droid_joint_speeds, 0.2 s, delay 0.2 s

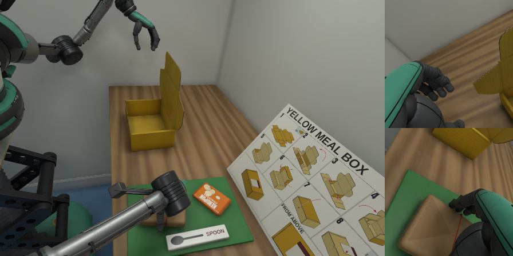R joints 92 83 -93 106 116 -55 -57, 460 -300 831, 0 -1 -100, 37 93 -1, 96, tips 15 -11 123, 21 104 125, 4 106 126, -13 107 122, -28 103 103. L joints 67 48 -12 101 64 -102 24, 553 299 1073, -1 -21 -98, -100 8 0, 45, tips 15 -16 124, 21 -77 125, 4 -77 125, -13 -77 122, -27 -79 109. Torso joints 191. Base. Camera 337 -627 1350, 39 72 -58, 91 -38 13

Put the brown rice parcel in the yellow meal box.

[0.00, 0.00, 0.00, 0.00, 0.00, 0.00, 0.00, 0.21, 0.001, 0.007, 0.003, 0.000, -0.021, 0.004, 0.000, 0.013, 0.000, 0.000, 0.000, 0.000, 0.000, 0.000, 0.000, 0.00, 0.00, 0.00, 0.00, 0.00, 0.00, 0.00, 0.53, 0.000, 0.000, 0.000, 0.000, 0.000, 0.000, 0.000, 0.000, 0.000, 0.000, 0.000, 0.000, 0.000, 0.000, 0.000, 0.000, 0.000, 0.000, 0.00]
